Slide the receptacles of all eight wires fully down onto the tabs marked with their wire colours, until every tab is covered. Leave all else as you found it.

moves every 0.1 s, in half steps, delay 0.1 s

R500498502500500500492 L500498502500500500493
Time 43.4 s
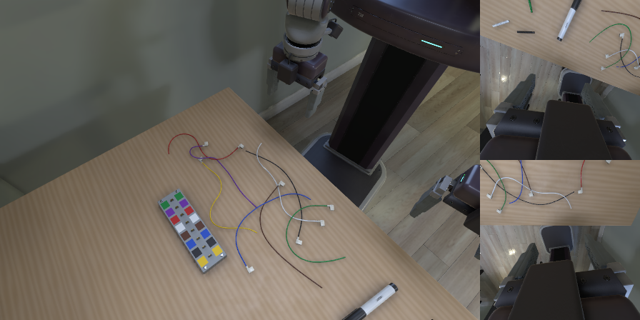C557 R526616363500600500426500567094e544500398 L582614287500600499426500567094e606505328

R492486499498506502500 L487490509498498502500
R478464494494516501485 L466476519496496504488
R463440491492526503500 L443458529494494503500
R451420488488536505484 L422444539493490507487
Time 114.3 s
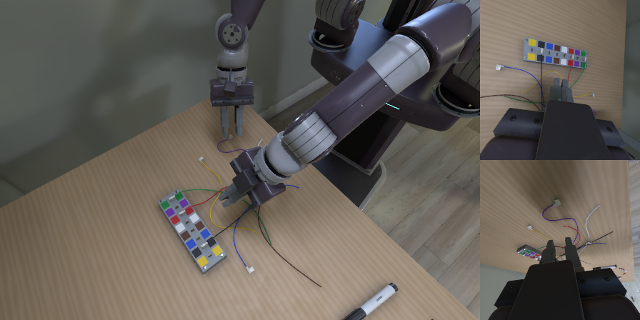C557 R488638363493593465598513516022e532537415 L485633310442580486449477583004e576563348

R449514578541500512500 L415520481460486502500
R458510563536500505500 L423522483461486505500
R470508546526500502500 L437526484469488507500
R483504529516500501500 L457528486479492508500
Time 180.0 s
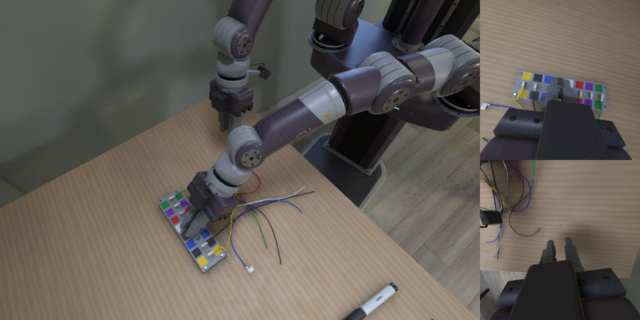C557 R491636357493596472429515569022e535538412 L469645300445572458440500580011e563587350

R513446423443490487500 L543468492505506494504
R511446423445488485500 L565480474511508489500
R510450427451486486500 L582500455515512485505
R509458441459486486500 L591512444518514483500
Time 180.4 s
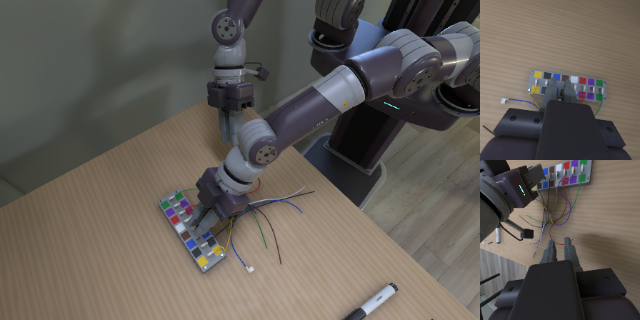C557 R493625340507576436427548549019e532540413 L481640295447578466445499583018e570575345

R508468457469488489500 L592514440520514484500
R504478474480494494497 L583514447521512488500
R503490490492498497497 L570514456519510492500
L555516467513508493500
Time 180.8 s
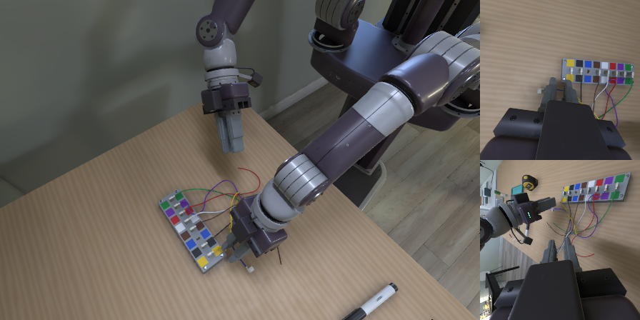C557 R494620333514566426427558538016e529542412 L496643284452585480451493587018e577573334

L538516477508506495503
L523512488
L510504497502500500500
hold
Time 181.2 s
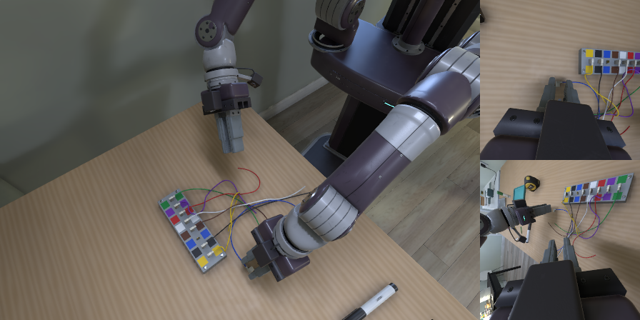C557 R494620333514566426428558537016e529542412 L503647280454587486454490588021e580574331

hold
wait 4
R502498502
L500500502
hold
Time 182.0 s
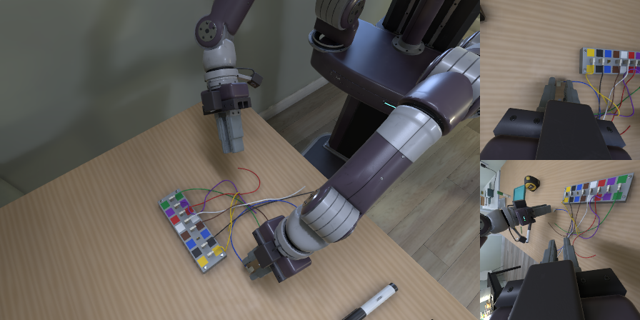C557 R494620333514566426428558537016e529542412 L503646280453587486454489588021e579574331

hold
L502498500500502502500
L500502502497508508500
L498508502493514513500
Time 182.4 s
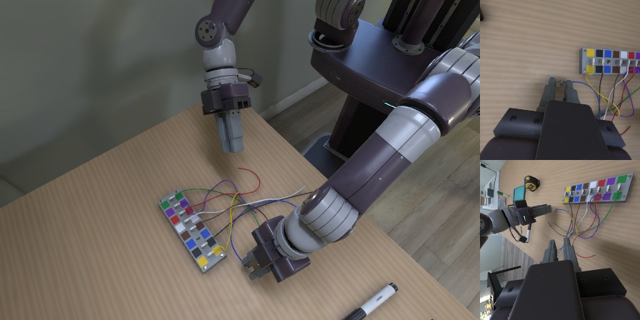C557 R494620333514566426428558537016e529542412 L502647280451586487456489589021e580574330

L498514502490518521500
L496518502490520523500
L498518502490514517500
L498516500493508511500
